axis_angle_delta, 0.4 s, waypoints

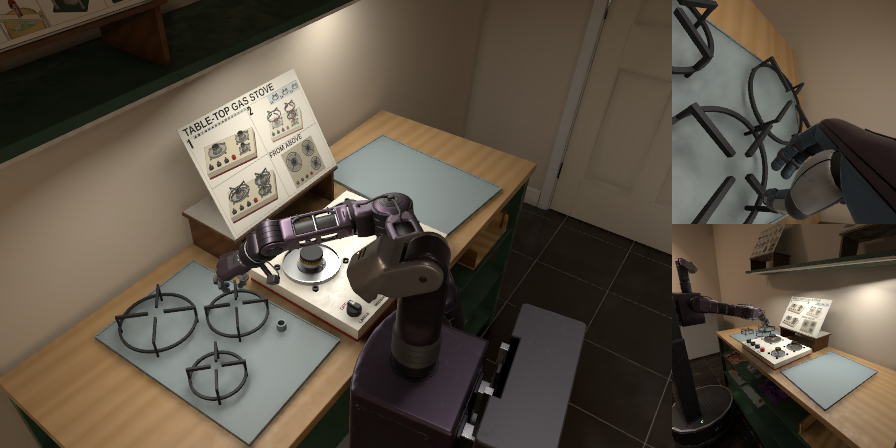R 571 -247 895, 20 -26 -95, 78 62 0, 18, tips 13 24 105, 20 55 106, 6 55 106, -9 34 55, -18 33 51. Base. Camera -84 494 1873, 35 -69 -64, -89 -46 0

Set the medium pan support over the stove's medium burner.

position: -0.1 0.0 -2.7; rotation: 0.06 0.04 -1.00 1.0; gripper: 1.1; thumb: 0.0 0.6 0.0; index: 0.0 -0.7 0.0; middle: 0.0 -0.6 0.0; ring: 0.0 0.0 0.0; little: 0.0 0.0 0.0
base: 0.0 0.0 0.0
